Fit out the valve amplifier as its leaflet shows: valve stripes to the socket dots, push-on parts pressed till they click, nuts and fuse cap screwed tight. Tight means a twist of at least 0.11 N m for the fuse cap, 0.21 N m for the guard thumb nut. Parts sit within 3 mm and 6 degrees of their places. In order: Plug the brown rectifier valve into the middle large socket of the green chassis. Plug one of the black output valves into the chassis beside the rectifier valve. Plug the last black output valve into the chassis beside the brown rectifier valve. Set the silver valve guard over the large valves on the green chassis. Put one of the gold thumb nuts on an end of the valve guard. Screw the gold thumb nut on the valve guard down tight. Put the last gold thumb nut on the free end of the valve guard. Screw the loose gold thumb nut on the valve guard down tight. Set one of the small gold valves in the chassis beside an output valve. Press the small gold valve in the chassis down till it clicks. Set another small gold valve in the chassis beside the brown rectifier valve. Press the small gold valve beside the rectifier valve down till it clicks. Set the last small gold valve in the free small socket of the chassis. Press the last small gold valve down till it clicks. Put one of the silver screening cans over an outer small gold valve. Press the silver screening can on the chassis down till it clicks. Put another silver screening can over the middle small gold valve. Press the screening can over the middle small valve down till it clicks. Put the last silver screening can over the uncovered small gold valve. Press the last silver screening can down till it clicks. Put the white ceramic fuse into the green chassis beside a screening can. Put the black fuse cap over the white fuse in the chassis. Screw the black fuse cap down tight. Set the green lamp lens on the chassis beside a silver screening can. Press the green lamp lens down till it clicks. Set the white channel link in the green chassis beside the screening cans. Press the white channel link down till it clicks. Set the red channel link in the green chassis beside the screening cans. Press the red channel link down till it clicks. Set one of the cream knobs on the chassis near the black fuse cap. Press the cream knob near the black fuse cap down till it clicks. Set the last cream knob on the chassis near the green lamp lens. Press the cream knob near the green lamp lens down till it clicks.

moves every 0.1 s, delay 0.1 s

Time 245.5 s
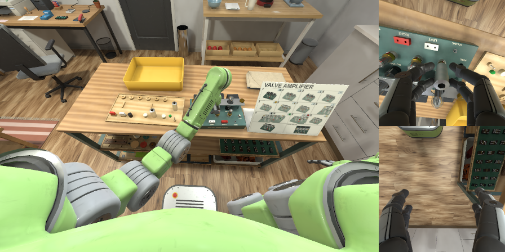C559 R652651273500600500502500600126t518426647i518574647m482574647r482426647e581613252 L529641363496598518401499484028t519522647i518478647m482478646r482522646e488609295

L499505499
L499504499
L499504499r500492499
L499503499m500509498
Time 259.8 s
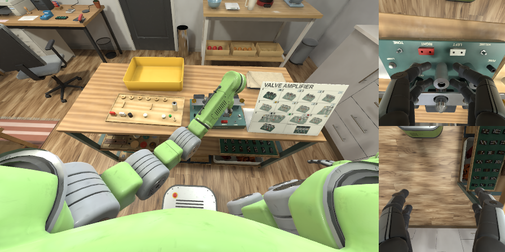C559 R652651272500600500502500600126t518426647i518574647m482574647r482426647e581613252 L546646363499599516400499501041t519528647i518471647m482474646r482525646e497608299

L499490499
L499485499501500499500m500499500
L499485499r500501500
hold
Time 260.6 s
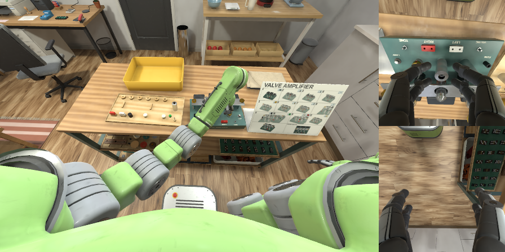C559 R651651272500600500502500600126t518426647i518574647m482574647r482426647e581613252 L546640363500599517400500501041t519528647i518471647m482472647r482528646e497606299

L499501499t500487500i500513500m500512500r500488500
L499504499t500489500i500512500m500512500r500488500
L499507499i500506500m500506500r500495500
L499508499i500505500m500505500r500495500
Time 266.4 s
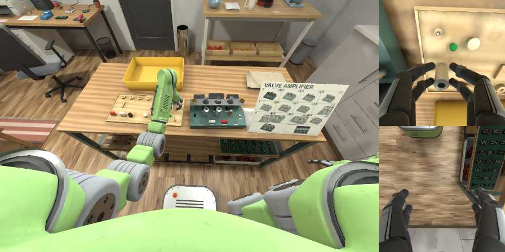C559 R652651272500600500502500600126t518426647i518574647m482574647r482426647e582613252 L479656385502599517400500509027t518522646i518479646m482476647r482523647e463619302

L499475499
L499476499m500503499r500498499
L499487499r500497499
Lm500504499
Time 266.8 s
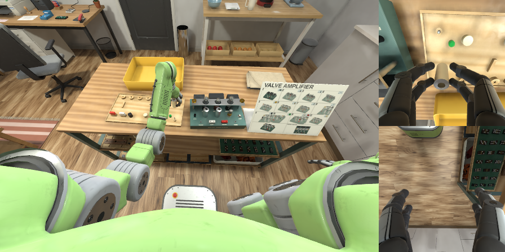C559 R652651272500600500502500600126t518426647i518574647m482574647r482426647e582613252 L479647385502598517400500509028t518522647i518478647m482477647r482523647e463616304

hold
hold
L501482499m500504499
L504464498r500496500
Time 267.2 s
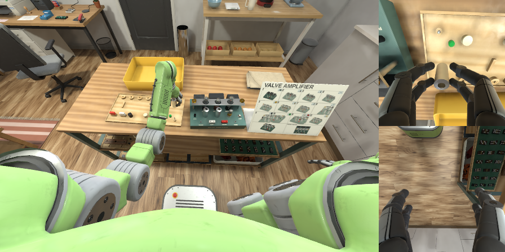C559 R652651272500600500502500600126t518426647i518574647m482574647r482426647e582613252 L479647384502599517400500509028t518522647i518478647m482477647r482523647e463616304

L510457496
L517458495m500504499
L525460494500499500500
L531463492m500505499r500495499
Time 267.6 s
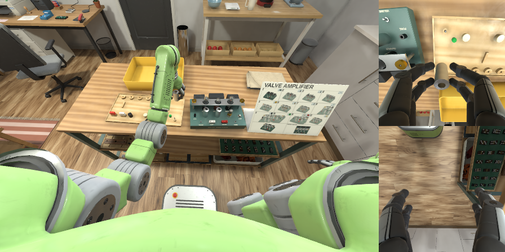C559 R652651272500600500502500600126t518426647i518574647m482574647r482426647e582613252 L485629383502598517400500509028t518522647i518478647m482477647r482523647e466606307

L536469490500499500500r500495498
L540474489500499500500
L544479488499499500500
L546484488499499500500
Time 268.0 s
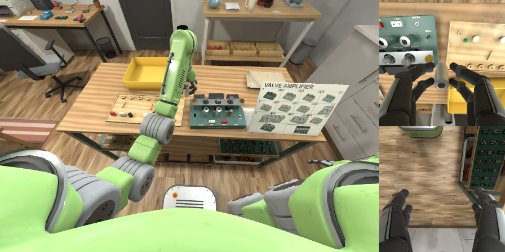C559 R652651272500600500502500600126t518426647i518574647m482574647r482426647e582613252 L502616379501598517400500507028t518522647i518478647m482477647r482523647e474595307

L547489488500499499500
L547494487501498499500m500506498
L547497487r500495498
L548500487500499499500
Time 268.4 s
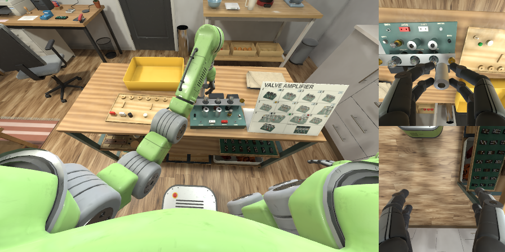C559 R652651272500600500502500600126t518426647i518574647m482574647r482426647e581613252 L522612374500599517400500505028t518522647i518478647m482477647r482523647e485589306

L548503487500499499500r500494498
L547506487
L547509488500499499500r500494499
L546512488500498499500
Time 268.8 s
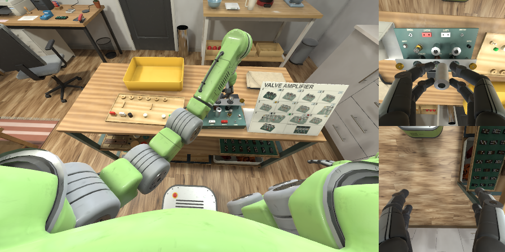C559 R652651272500600500502500600126t518426647i518574647m482574647r482426647e581613252 L544614368500599517400500504028t518522647i518478647m482478646r482523646e498589306

L544517488
L540523489501499499500m500506499r500493499
L529528491
L517529494
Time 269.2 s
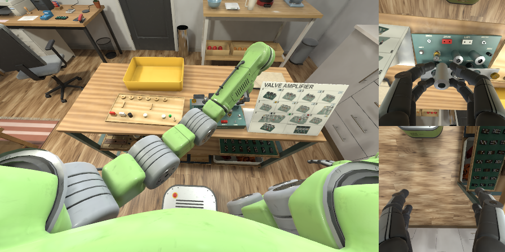C559 R651651272500600500502500600126t518426647i518574647m482574647r482426647e581613252 L562623364499599516400499501028t518522647i518478647m482478647r482523647e508587304

L506519497r500493498
hold
L498500500
Lm500507498
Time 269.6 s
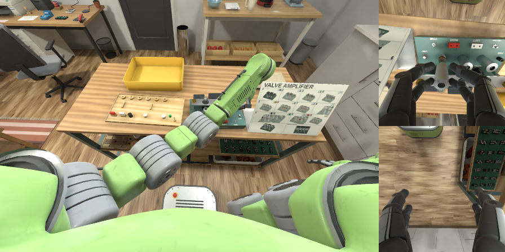C559 R651651272500600500502500600126t518426647i518574647m482574647r482426647e581613252 L565630363500599517400500501028t518522647i518478647m482477647r482522647e510589302

hold
L499500499
L498507499
L498514498500500499500
L498518498m500508498
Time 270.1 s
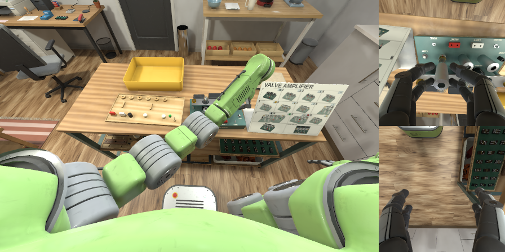C559 R651651272500600500502500600126t518426647i518574647m482574647r482426647e581613252 L565631363500599517400500501028t518522647i518478647m482477647r482522647e510590302

L498519499
L498519499500500499500m500508497
L498517498
L498512498r500493497
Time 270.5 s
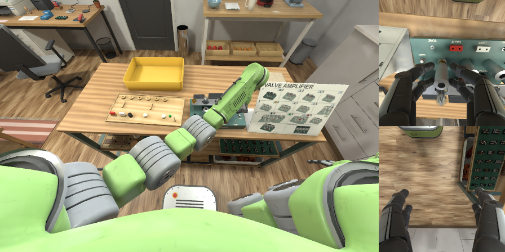C559 R651651272500600500502500600126t518426647i518574647m482574647r482426647e581613252 L565640363501599516400501501028t518522647i518478647m482477647r482522647e509594301

L498507499
L498505499
L499504499r500492498
L499504499
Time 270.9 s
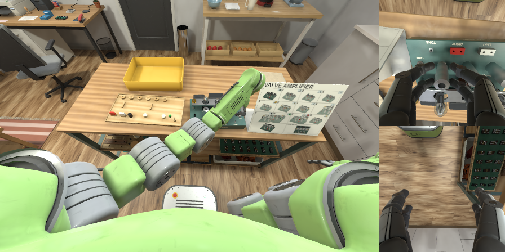C559 R651651272500600500502500600126t518426647i518574647m482574647r482426647e581613252 L565644363502599516400501501028t518522647i518478647m482478646r482523646e508596301

L499503499m500508498
hold
hold
hold
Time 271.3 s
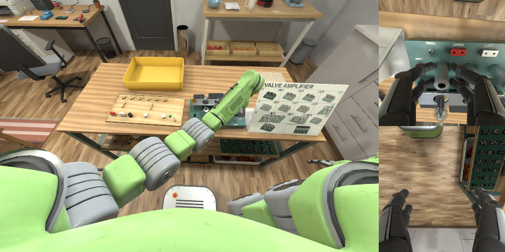C559 R651651272500600500502500600126t518426647i518574647m482574647r482426647e581613252 L565646363502599517400502501028t518522647i518478647m482478646r482523646e508597301

Lr500491498
Lt500503500i500497500m500504499r500495499
Lt500506500i500493500m500500499r500499499
Lt500506500m500499499r500500499
Lm500498499r500501499
Lm500498500r500502499
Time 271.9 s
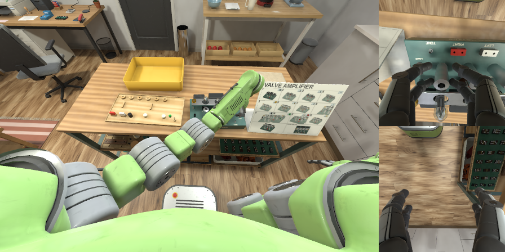C559 R651651272500600500502500600126t518426647i518574647m482574647r482426647e581613252 L565646363502599517400502501040t518528647i518472647m482476646r482523646e508597301

Lm500497500r500503500
Lm500497501r500504501
L498496499m500497501r500504501
L498493499
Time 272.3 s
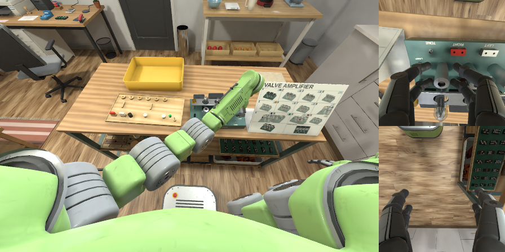C559 R651651272500600500502500600126t518426647i518574647m482574647r482426647e581613252 L565646363502599517400502501042t518529647i518471647m482473646r482527646e508597301

L499488498
L500484498501500501500m500499500
L500488499501500502500
L499495499
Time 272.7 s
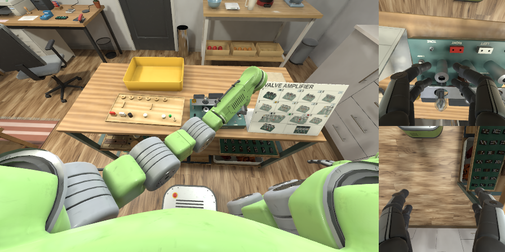C559 R651651272500600500502500600126t518426647i518574647m482574647r482426647e581613252 L565641363501598518400501501042t518529647i518471647m482472647r482528646e508596301

hold
hold
Lt500497500i500503500m500503500r500498500
Lt500492500i500509500m500508500r500492500
L498501498500499499500t500488500i500512500m500512500r500489500
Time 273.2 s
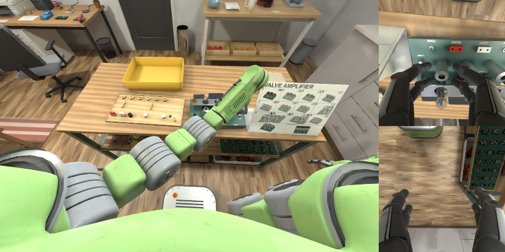C559 R651651272500600500502500600126t518426647i518574647m482574647r482426647e581613252 L565640363500598517400500501039t518527647i518472647m482473647r482528646e509594301

L499504499t500488500i500512500m500512500r500488500
L499507499500500500500t500495500i500505500m500505500r500495500
L499508500t500491497i500514495m500513495r500487496
L498512499t500482491i500527486m500528486r500472487
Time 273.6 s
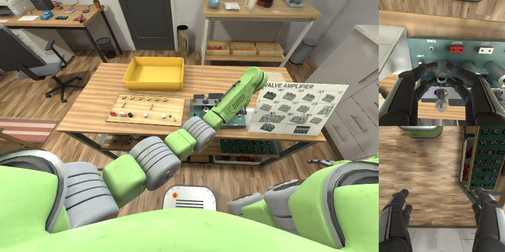C559 R651651273500600500502500600126t518426647i518574647m482574647r482426647e581613252 L565642363500598518400500501016t518516647i518484647m482483647r482518647e509595301

L498515499t500473485i500538476m500540476r500460476
L498516498i500529481m500541475r500459476
Lt500487493i500518489m500534482r500465482
Lt500494497i500509496m500525489r500474489
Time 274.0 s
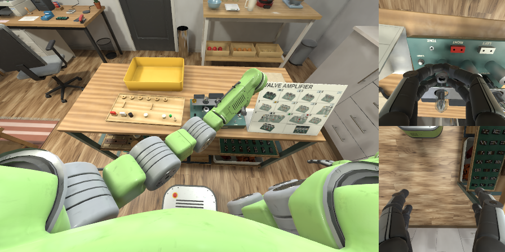C558 R652651273500600500502500600126t518426647i518574647m482574647r482426647e582614254 L566643365501598520400501500000t518507643i518497641m482483646r482519646e510595302

Lt500501500i500499501m500516495r500483495
Lt500508502i500490504m500505499r500494499
Lt500508502i500489504
Lt500503500i500496501m500510497r500489497
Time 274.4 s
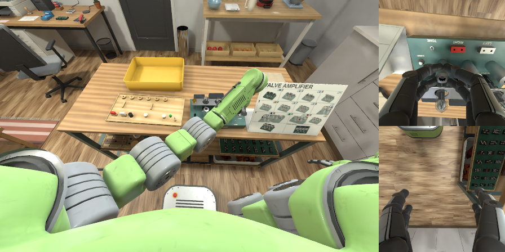C559 R652651273500600500502500600126t518426647i518574647m482574647r482426647e582614254 L566643365501598520400501500003t518511644i518493643m482484646r482519646e510595302

L496514500t500506502i500491503m500499501r500497501
L496506499t500504502
L496496498i500494502r500496502
L497487498t500501501
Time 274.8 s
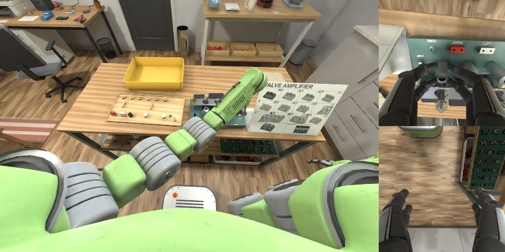C559 R652651273500600500502500600126t518426647i518574647m482574647r482426647e582613253 L565642364500598519400500500019t518518646i518483647m482483646r482518646e509595302

L497480498m500500501
L480483498499494499500t500499500r500500499
L459493497497487498500i500501500m500501500
L446499498496483497500t500499500
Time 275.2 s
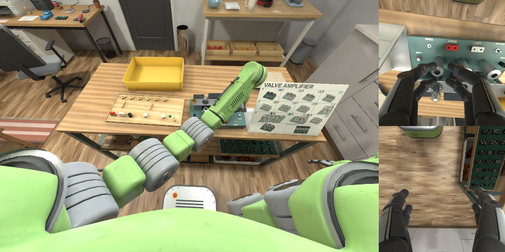C559 R651651272500600500502500600126t518426647i518574647m482574647r482426647e581613252 L559636363500599517400501495020t518518647i518482647m482482647r482516647e507596301

L444500500496482498500r500501500
L444500500496481498500
L446500499496481499500
L445500499496482499500
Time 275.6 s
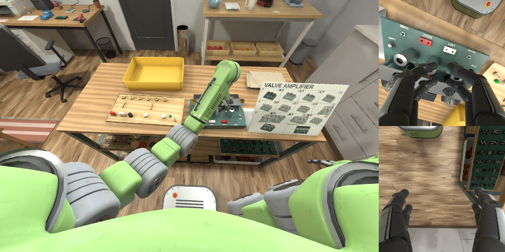C559 R652651272500600500502500600126t518426647i518574647m482574647r482426647e581613252 L537636363501599512405505468018t518517647i518483647m482483647r482517646e495607301

L445500499496482499500
L444502499496482500500
L445505499496482500500
L445509499496482500500
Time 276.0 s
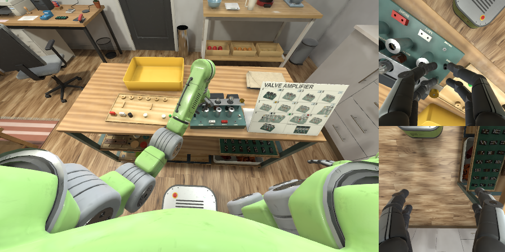C559 R652651272500600500502500600126t518426647i518574647m482574647r482426647e581613253 L514637363501600507417505444018t518517647i518483647m482483647r482517646e481607298

L446512499496482500500
L449518499496483500500
L453524499497484500500
L464530499498488500500
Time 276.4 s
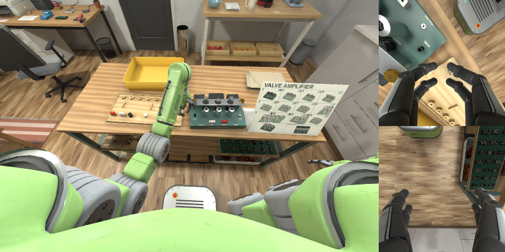C559 R652651273500600500502500600126t518426647i518574647m482574647r482426647e582613252 L492644363501600502434502425018t518517647i518483647m482483647r482517646e469609295

L477532499499493501500
L488523499499496501500
hold
hold
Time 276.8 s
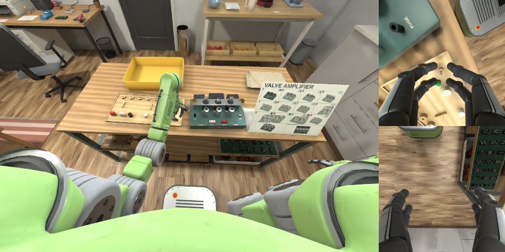C559 R652651272500600500502500600126t518426647i518574647m482574647r482426647e582613252 L483655363500600500442500418018t518517647i518483647m482483647r482517646e464618293

hold
L499507500500501500500
L499514501e500506499
L499516500e500506497
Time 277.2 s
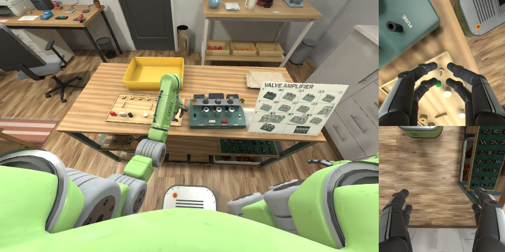C559 R652651273500600500502500600126t518426647i518574647m482574647r482426647e582613253 L483657364500600499442500419018t518517647i518483647m482483647r482517646e464619294

L500514500
L500511499
L499506499
hold
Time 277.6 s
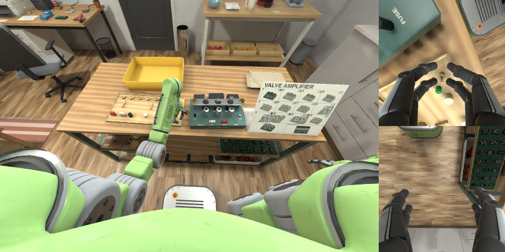C559 R652651272500600500502500600126t518426647i518574647m482574647r482426647e582613252 L483663364500600499442499419018t518517647i518483647m482483647r482517646e464622293

L499500499
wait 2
Lt500497500i500503500m500503500r500498500
Lt500495500i500505500m500506500r500495500
Lt500495500i500505500
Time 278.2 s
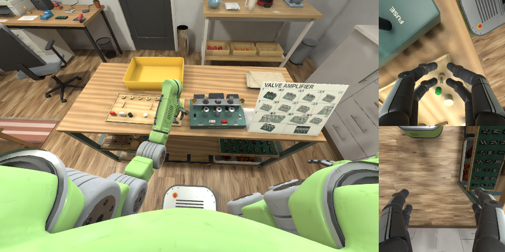C559 R652651272500600500502500600126t518426647i518574647m482574647r482426647e582613252 L483663364500600500442500419016t518516647i518484647m482484647r482516646e464622292

Lt500495500i500505500m500505500r500495500
Lt500498499i500503499m500503499r500498499
Lt500495498i500507497m500508497r500493497
Lt500499500i500501500m500502500r500499500
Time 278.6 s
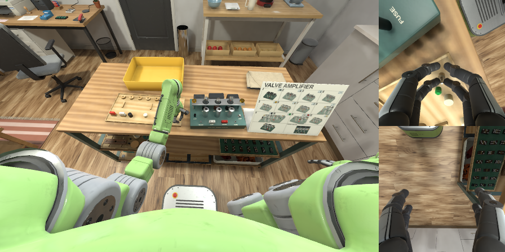C559 R652651272500600500502500600126t518426647i518574647m482574647r482426647e582613252 L483663364500600500442500419005t518511646i518490646m482490647r482511646e464622292

Lt500496499i500505499m500506498r500495499
Li500504499m500506498r500494498
Lt500501501i500498501m500499500r500499501
Li500497501
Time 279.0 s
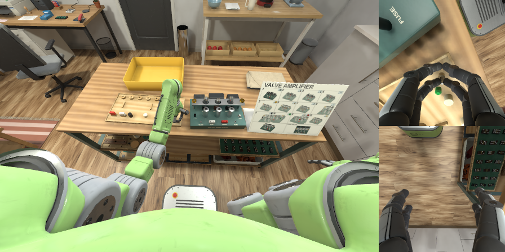C559 R652651272500600500502500600126t518426647i518574647m482574647r482426647e582613252 L483663364500600500442500419000t518507645i518493645m482492646r482510646e464622292

Lr500499501
hold
L499497499
L499494499r500498499
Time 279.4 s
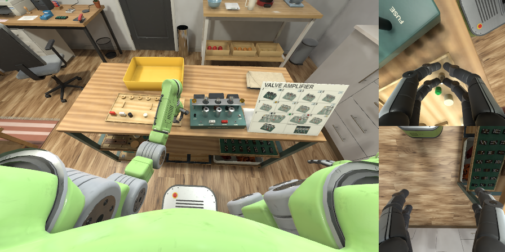C559 R652651272500600500502500600126t518426647i518574647m482574647r482426647e582613252 L483663364500600500442500419003t518509647i518491646m482490647r482510647e464622292

L499489499
L499484499
L499479499
L499477499m500501500
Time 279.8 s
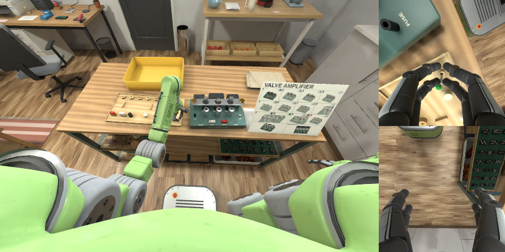C559 R652651272500600500502500600126t518426647i518574647m482574647r482426647e582613252 L483657364500600500442500419003t518509647i518490646m482489647r482510647e464620293

L499485499
Lm500502500
hold
Lm500502499
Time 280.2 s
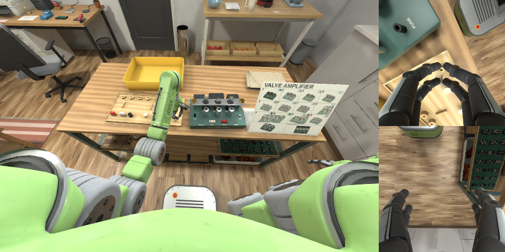C559 R652651273500600500502500600126t518426647i518574647m482574647r482426647e582613253 L483652364500600500442500419003t518509647i518490646m482489647r482510647e464616294

Lm500502499r500499499
L501496499500503500500
L506487499500509500500m500502499
L510482499500514500500
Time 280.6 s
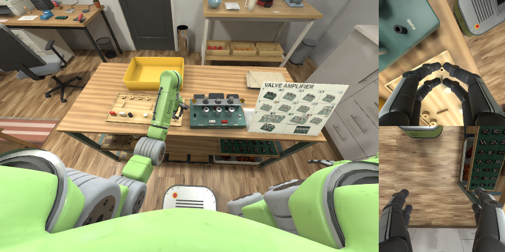C559 R652651272500600500502500600126t518426647i518574647m482574647r482426647e582613252 L484651364500600499439500421003t518509647i518490646m482490647r482510646e464616294

L511486499500516500500
L511491499500517500500
L511494499500518500500
L512495499500518500500
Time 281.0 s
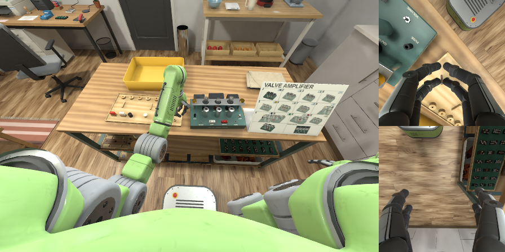C559 R652651273500600500502500600126t518426647i518574647m482574647r482426647e582613252 L489646364500600500421499438003t518509647i518490646m482490647r482510646e466610295

L511496499500517500500
L511497499500517500500
L512498499500517500500
L512499499500517499500
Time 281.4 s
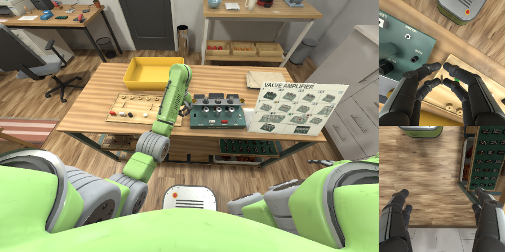C559 R652651272500600500502500600126t518426647i518574647m482574647r482426647e582613252 L494645363499600499408499461003t518509647i518490646m482490647r482510646e469608295

L512499498500517499500r500498500
L511499499500517500500
L511499499500518500500
L511500498500518500500
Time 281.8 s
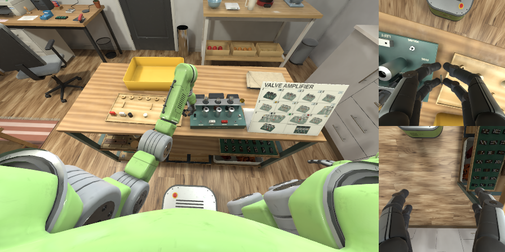C559 R652651272500600500502500600126t518426647i518574647m482574647r482426647e582613252 L500645363499600499401499486003t518509647i518490646m482490647r482510647e471606296

L512499499500517500500
L512499499500517500500r500498499
L511499499500517499500
L511499498499517499500
